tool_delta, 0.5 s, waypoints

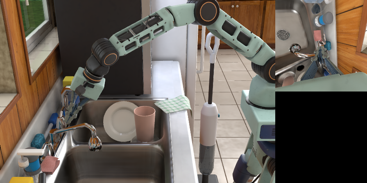R -251 602 1104, -51 86 11, -86 -50 -5, 0. Camera 1715, -1 42 91, 100 3 0

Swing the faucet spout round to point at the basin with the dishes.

R506496529499500497500
